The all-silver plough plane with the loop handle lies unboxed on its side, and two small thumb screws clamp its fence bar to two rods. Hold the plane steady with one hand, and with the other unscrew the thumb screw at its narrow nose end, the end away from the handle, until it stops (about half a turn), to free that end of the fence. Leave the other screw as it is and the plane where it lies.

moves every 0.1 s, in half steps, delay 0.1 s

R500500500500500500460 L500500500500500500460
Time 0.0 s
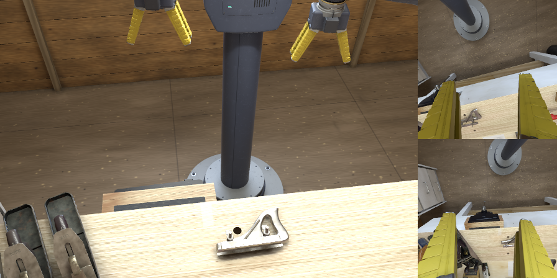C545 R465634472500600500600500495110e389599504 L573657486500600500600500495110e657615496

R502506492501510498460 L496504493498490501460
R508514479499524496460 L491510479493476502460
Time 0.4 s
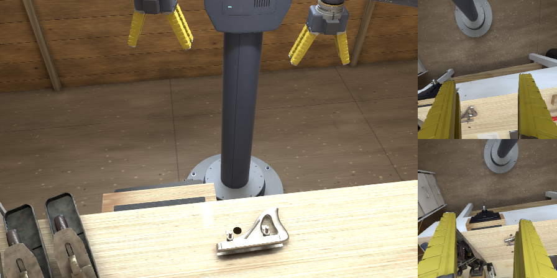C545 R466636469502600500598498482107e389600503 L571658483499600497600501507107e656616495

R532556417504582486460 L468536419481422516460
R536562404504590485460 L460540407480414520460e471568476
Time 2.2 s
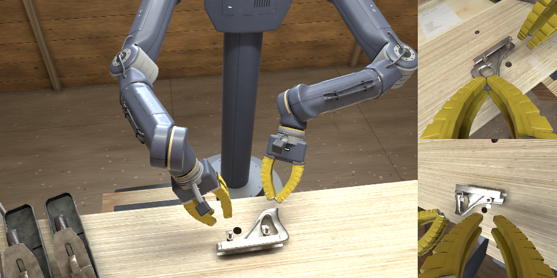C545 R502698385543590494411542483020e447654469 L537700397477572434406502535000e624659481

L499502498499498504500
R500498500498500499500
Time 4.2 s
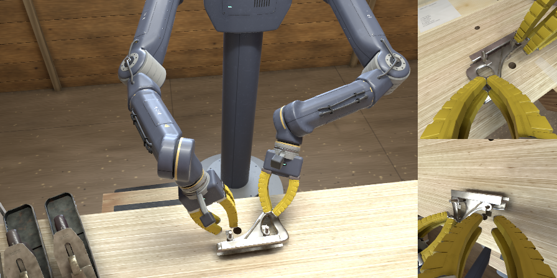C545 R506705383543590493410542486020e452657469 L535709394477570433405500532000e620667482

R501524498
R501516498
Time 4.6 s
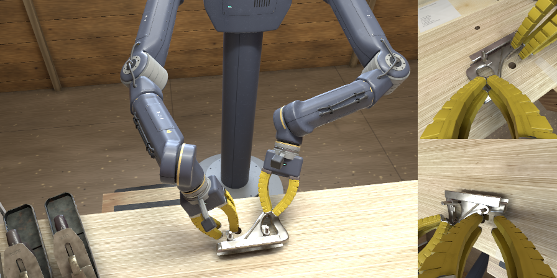C545 R506709383543590491410542486020e453659469 L535709394477570433405500532000e620667482

R498514499502500501500
hold
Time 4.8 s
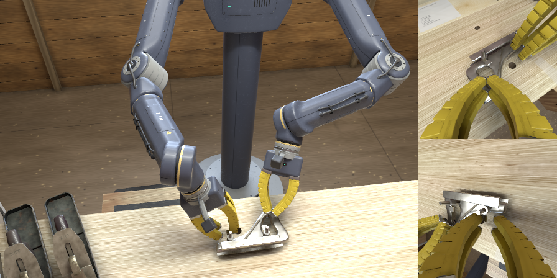C545 R506710383543590491410542486020e453660469 L535709394477570433405500532000e620667482

hold
R502502501
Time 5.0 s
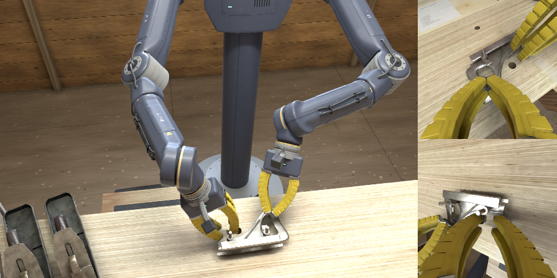C545 R506710383544590492410542486020e453659469 L535709394477570433405500532000e620667482

R510496503500500500479
R512494501
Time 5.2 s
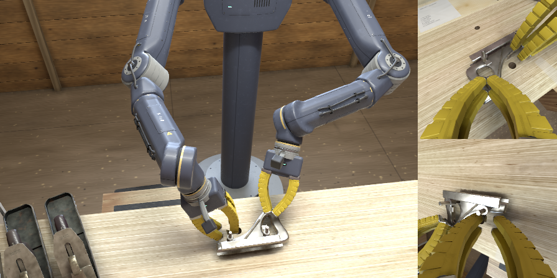C545 R507710383543590492410542486020e453659469 L535709394477570433405500533000e620667482

R506494500
hold
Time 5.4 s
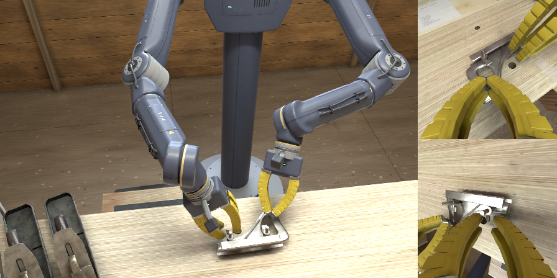C545 R508709383544590492410542486020e454659469 L535709394477570433405500533000e620667482

hold
hold
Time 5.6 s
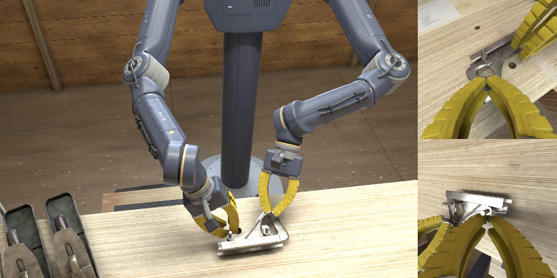C545 R508709383543590492410542486003e454659469 L535709394477570433405500533000e620667482

hold
R500502500500500508500
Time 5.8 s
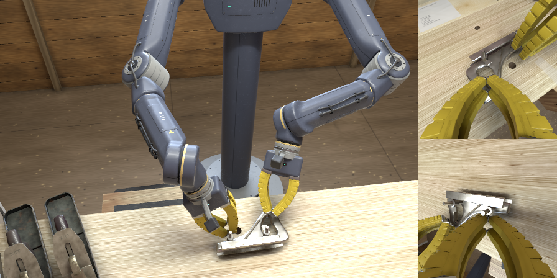C545 R508709383544590492410542486001e454659469 L535709394477570433405500532000e620667482

R500502500498500516500
R500502500497500526500
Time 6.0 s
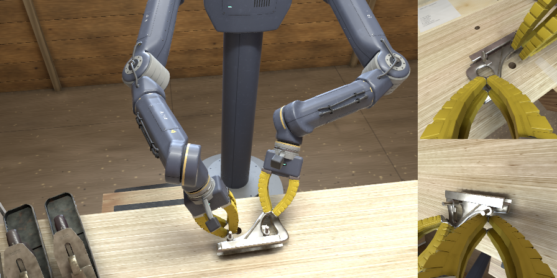C545 R508709383540591492409539486001e454659469 L535709394477570433405500532000e620667482

R498502499496500532500
R500502500495500536500
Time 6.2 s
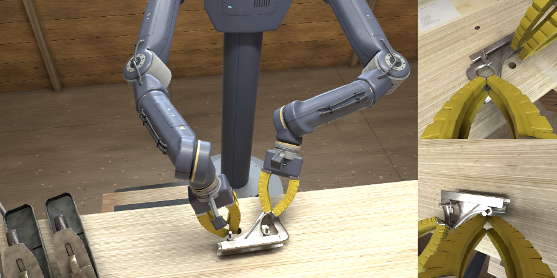C545 R508709383530595490405529485001e455657468 L535709394477570433405500532000e620667482

R498502499495500536500
R500502500495500536500e534468490
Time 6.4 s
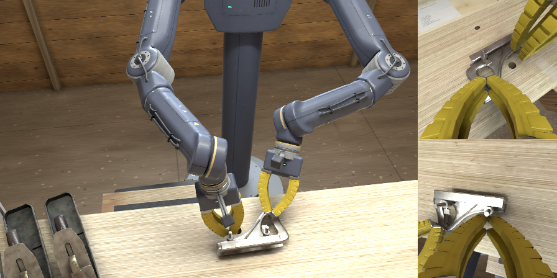C545 R507709383517598488402516485001e458654467 L535709394477570433405500532000e620667482

R498502499494500538500e538462489
R498502499496500538500e544462491
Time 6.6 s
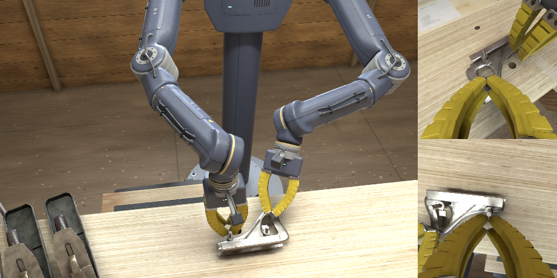C545 R507709383504599486401502485001e461651466 L535709394477570433405500532000e620667482

R498502499497500536500e550464492
R498500499495500534500e549470494
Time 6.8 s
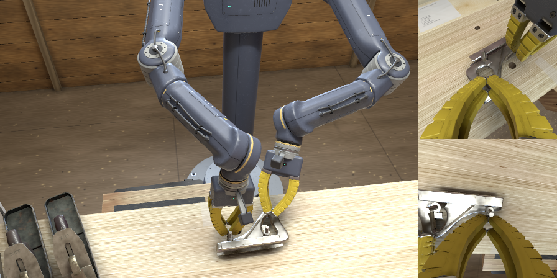C545 R507709383490598484402488485001e465647465 L535709394477570433405500532000e620667482

R498500499497500528500e544474497
R500500500497500518500e532482498
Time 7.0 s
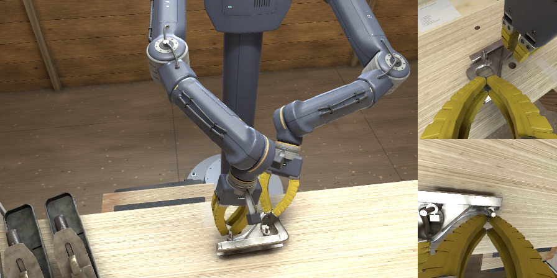C545 R507709383478596482404476486001e471644465 L535709394477570433405500532000e620667482

hold
hold
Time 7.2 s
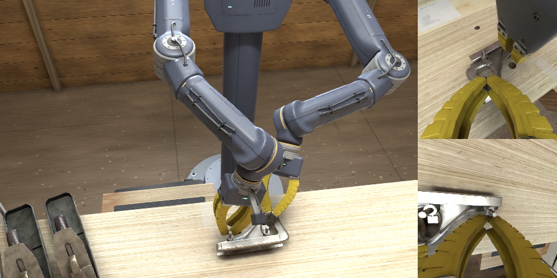C545 R507709383473594481405470486001e474642465 L535709394477570433405500533000e620667482

hold
R500502500
hold
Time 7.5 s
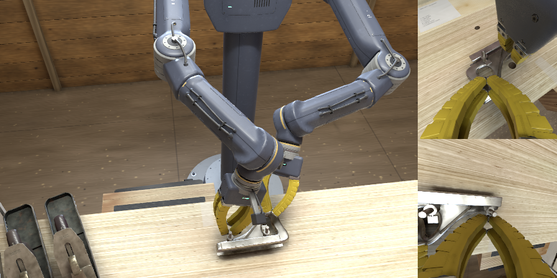C545 R507709383474595481405471486001e474641465 L535709394477570433405500533000e620667482

R500504500
hold
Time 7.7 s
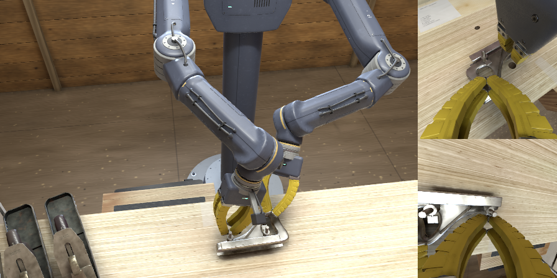C545 R507709383474595481405471486001e474641465 L535709394477570433405500532000e620667482

hold
R500504500501500502524
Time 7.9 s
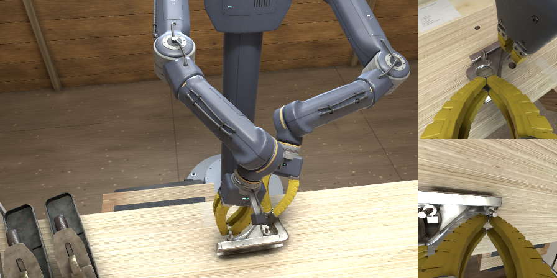C545 R507709383474595481405471486001e474642465 L535709394477570433405500532000e620667482

hold
R500502500500500500500
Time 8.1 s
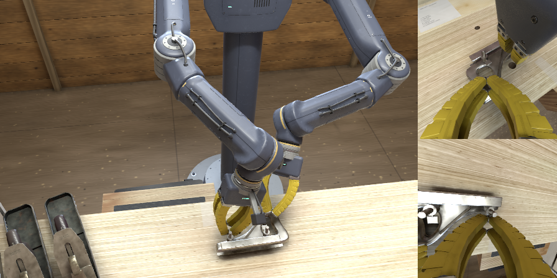C545 R507709383473594481406470486001e475642465 L535709394477570433405500532000e620667482

R500502500
R500500500
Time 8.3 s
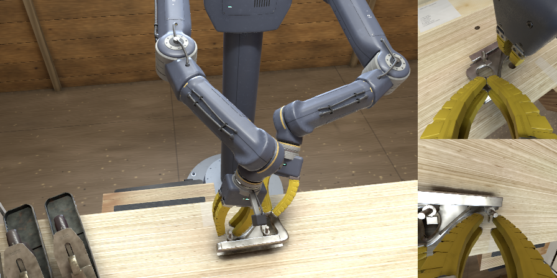C545 R507710383473594481406470486024e475642465 L535709394477570433405500532000e620667482

hold
hold
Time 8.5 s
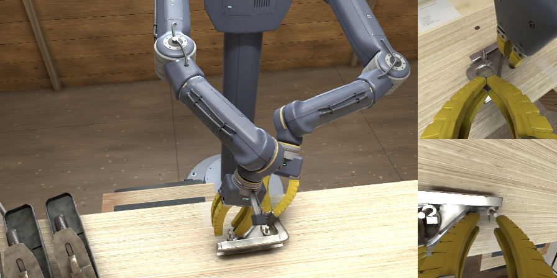C545 R507710383473594481406470486031e475642465 L535709394477570433405500532000e620667482

R506494500501500496500
R514486502503500490500
R520486503501500490500
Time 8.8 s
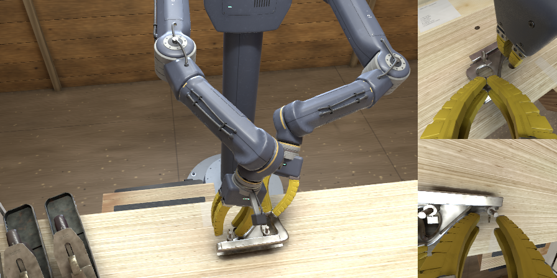C545 R507709383474595481405471486031e475642465 L535709394477570433405500532000e620667482

R520494503500500492500
R520500503502500494500
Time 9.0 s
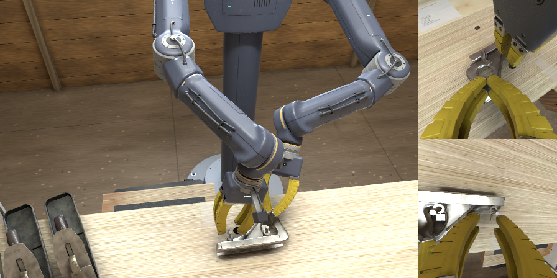C545 R509708383478596482404475486031e474641465 L535709394477570433405500532000e620667482

R516504502501500496500
R516506502501500496500
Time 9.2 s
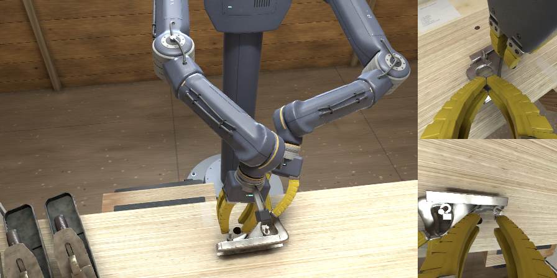C545 R511707384480596482404477486032e474641465 L535709394477570433405500532000e620667482

R518508503502498494500
R518510503502498494500
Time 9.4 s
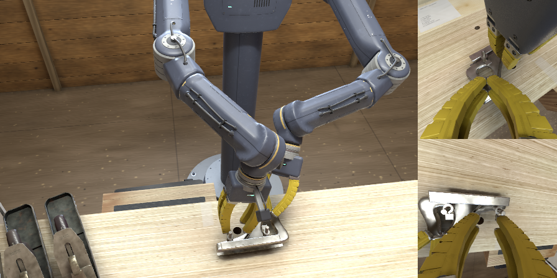C545 R512708384481597482403478486033e475641465 L535709394477570433405500533000e620667482

R516512502502498494507
R517514505 L498506499
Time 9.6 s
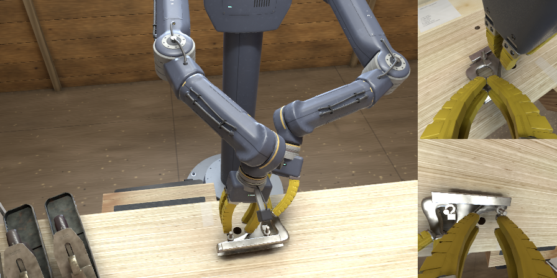C545 R513708384482597482403480486034e475641465 L535709394477570433405500532000e620667482

R515516506
R513516505
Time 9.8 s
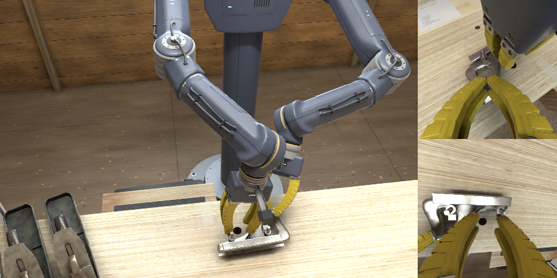C545 R514708383483597482403480486034e475641465 L536709394477570433405500532000e620666482

hold
R511510505503498495500
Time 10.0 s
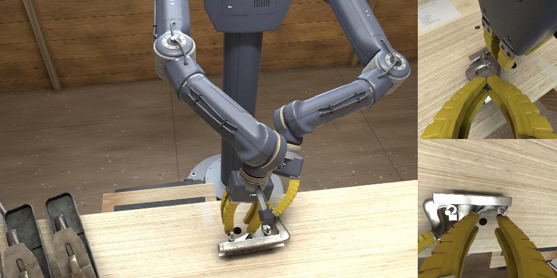C545 R514708384483597481403480487034e475641465 L536709394477570433405500532000e620666482

R511500505504498493500
R501484504505498489500 L498506499
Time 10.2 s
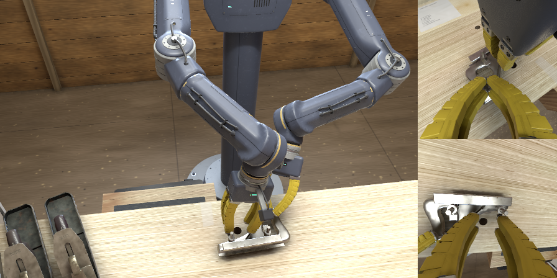C545 R514707384483597481403481486034e475641465 L536709394477570433405500532000e620666482

R488462499503498488500
R469442494502500484500
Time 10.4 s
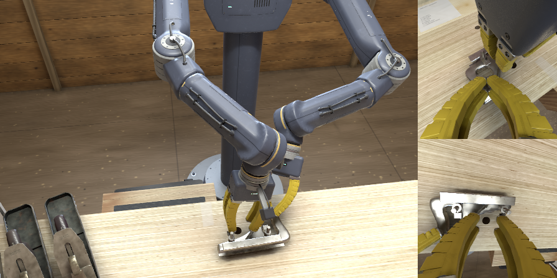C545 R515706384487598483402484485032e473641465 L536709394477570433405500532000e620666482

R458434493503500482500
R460450496504500486500
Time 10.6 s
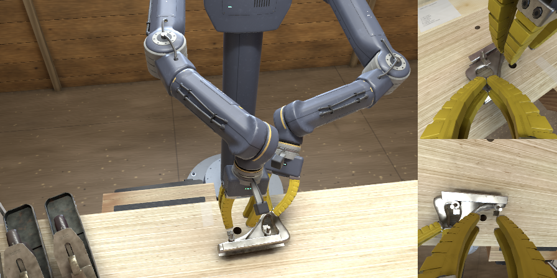C545 R512700384492598483402489485032e468638464 L536709394477570433405500533000e620666482

R480476499
R498498499
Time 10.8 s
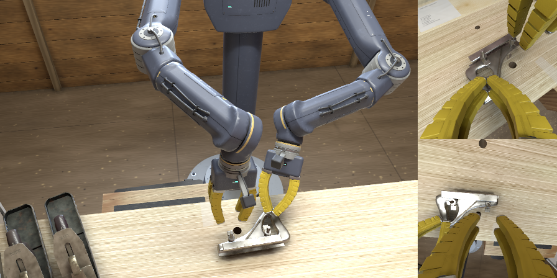C545 R507694383498599484401495485032e462635464 L536709394477570433405500533000e620666482

R501500498500500500500
R500500500500500500540
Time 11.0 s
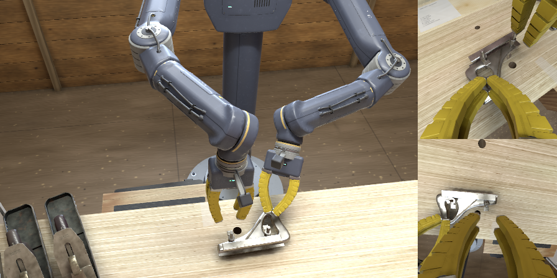C545 R507694383498599485401496485032e461635464 L536709394477570433405500533000e620666482

R498492501500500500540 L501494504
R497480505500500500540 L504476509500500500540
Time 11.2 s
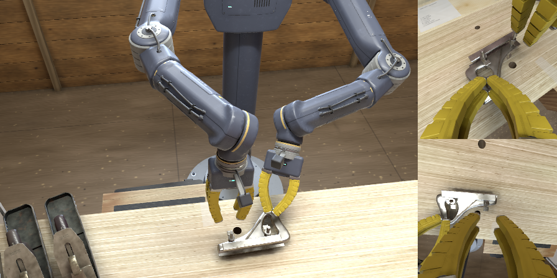C545 R507694383498599485401496485032e461635464 L536709394477570433405500533000e620666482

R487464517500500500540 L514450524500500500540
R477452533500500500540 L528428544500500500540
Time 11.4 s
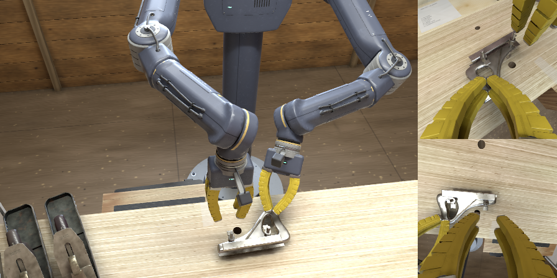C545 R507692384498599485401496485038e460633464 L536707395477570433405500533000e621665482

R466450549500500500540 L541422558500500500540
R459456560501500498540e411482518 L547428566500500500540
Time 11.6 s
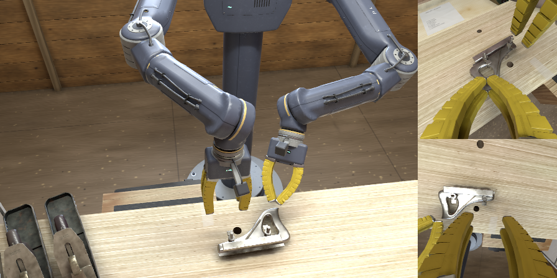C545 R505687387498599485401496485064e454631465 L538700399477570432405500533000e626661483

R457462563502500499536e414486521 L549438567502500501540
R457468561 L546446562502500499540
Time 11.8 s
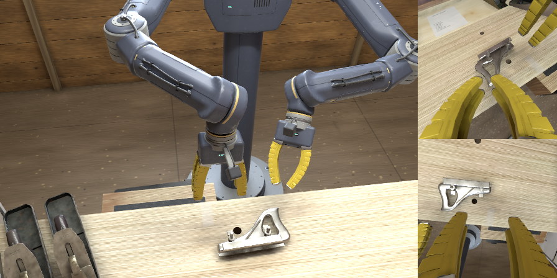C545 R501682393498599484401496485085e444628467 L543692406477570432405500532021e634657484

R467476547 L537458549502500499540
R478484529 L522472533502500501540
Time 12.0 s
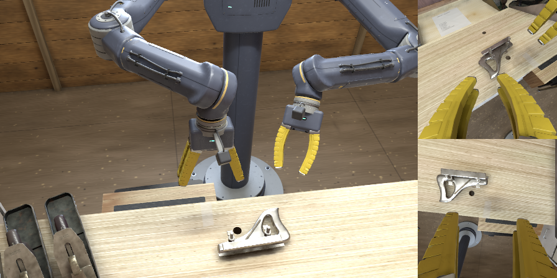C545 R496678399498599484401496485109e436627469 L548686413477570432405500532042e640653487

R490492514 L512488516502500501540
L505496505501500498540
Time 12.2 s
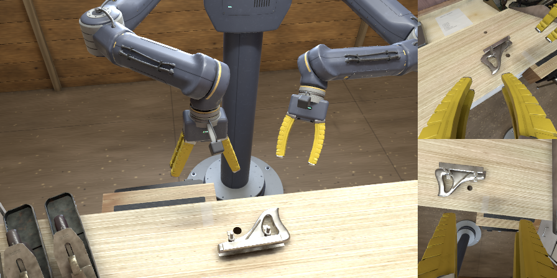C545 R493677403498599484401496485110e431626470 L551683417477570432405500532065e644651488

R499500502 L502498501501500498531
L500500500
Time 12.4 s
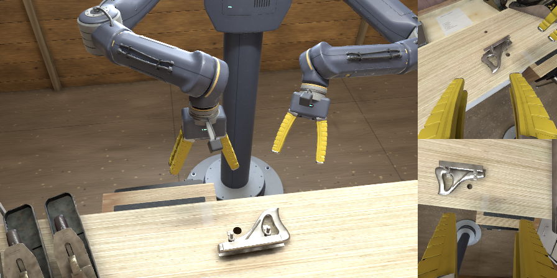C545 R493676403498599485401496485110e431625471 L551683417477570433405501532092e644650489

hold
hold
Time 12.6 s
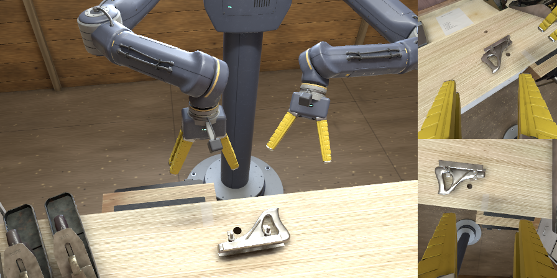C545 R493676403498599485401496485110e431625471 L551683417477570433405501532110e644650488

hold
R501498498
hold
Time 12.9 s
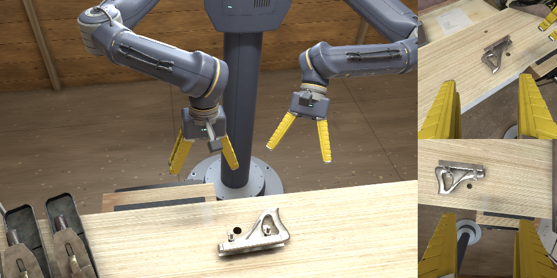C545 R493676403498599485401496485110e431625471 L551683417477571433405501532110e644650488

hold
hold
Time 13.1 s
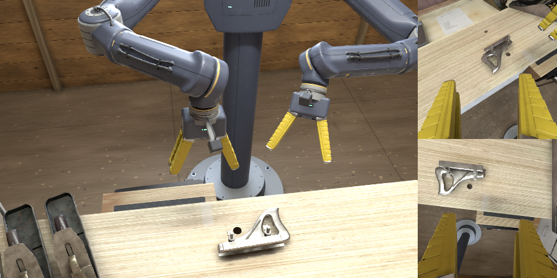C545 R493676403498599485401496485110e431625471 L551683417477571433405501532110e644650488

hold
hold
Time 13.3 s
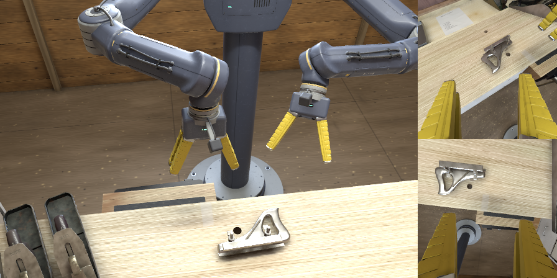C545 R493676403498599485401496485110e431625471 L551683417477571433405501532110e644650488

hold
hold
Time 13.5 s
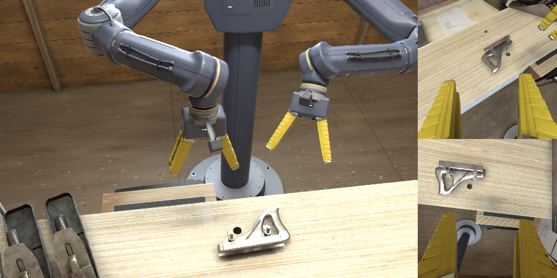C545 R493676403498599485401496485110e431625471 L551683417477571433405501532110e644650488

hold
hold
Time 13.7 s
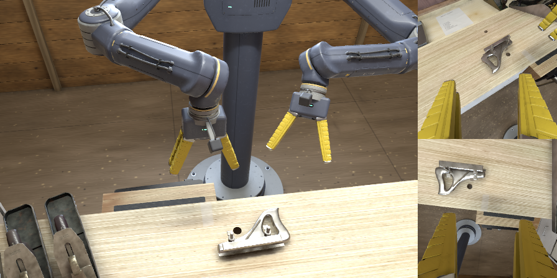C545 R493676403498599485401496485110e431625471 L551683417477571433405501532110e644650488

hold
hold
